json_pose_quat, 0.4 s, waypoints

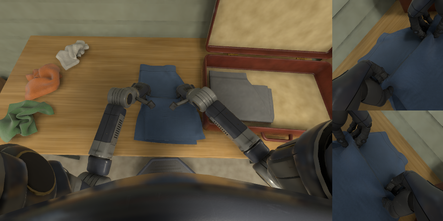R 442 -97 817, 1 0 -100, 96 29 1, 5, tips 17 43 121, 21 62 125, 5 65 125, -13 61 122, -28 62 109. L 459 81 817, 2 -1 -100, -92 40 -2, 4, tips 17 -44 121, 21 -63 125, 4 -63 125, -13 -59 122, -27 -60 109. Base. Head -3 66. Camera 91 -3 1494, 41 -2 -91, -5 -100 0
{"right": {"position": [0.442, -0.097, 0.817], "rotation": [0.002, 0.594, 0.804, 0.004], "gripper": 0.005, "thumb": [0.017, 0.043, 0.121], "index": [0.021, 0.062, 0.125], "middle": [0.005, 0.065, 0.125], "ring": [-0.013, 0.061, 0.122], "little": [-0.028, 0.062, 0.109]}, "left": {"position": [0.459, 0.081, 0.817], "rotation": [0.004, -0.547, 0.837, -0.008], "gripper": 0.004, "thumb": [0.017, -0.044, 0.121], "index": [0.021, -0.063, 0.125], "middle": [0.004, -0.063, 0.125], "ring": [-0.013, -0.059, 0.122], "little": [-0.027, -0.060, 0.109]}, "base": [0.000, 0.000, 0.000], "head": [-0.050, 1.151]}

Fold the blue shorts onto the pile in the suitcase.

{"right": {"position": [0.442, -0.099, 0.820], "rotation": [0.001, 0.596, 0.803, -0.003], "gripper": 0.000, "thumb": [0.018, 0.061, 0.113], "index": [0.021, 0.049, 0.120], "middle": [0.004, 0.058, 0.122], "ring": [-0.012, 0.060, 0.121], "little": [-0.028, 0.061, 0.109]}, "left": {"position": [0.458, 0.083, 0.820], "rotation": [0.002, -0.548, 0.836, -0.002], "gripper": 0.000, "thumb": [0.018, -0.063, 0.112], "index": [0.020, -0.046, 0.119], "middle": [0.004, -0.056, 0.122], "ring": [-0.012, -0.058, 0.121], "little": [-0.028, -0.059, 0.109]}, "base": [0.000, 0.000, -0.001]}
